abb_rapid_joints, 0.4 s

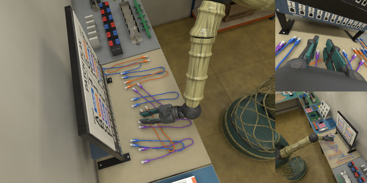R joints 117 20 25 104 30 68 143, 910 -258 894, 84 -41 -35, -43 -90 0, 25. Torso joints 619. Base. Camera 981 39 1757, -11 -46 -88, -89 43 -12
MoveAbsJ [117.0,19.7,25.3,103.8,30.0,68.1,142.7], vmax, fine, tool0;
g_MoveTo 24.8;
Set_torso [619.0];
Set_base [0.0,0.0,0.0];

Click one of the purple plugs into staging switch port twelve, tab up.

MoveAbsJ [115.4,20.4,24.7,102.9,29.2,64.0,142.2], vmax, fine, tool0;
Set_torso [620.2];
Set_base [-0.1,0.0,0.0];
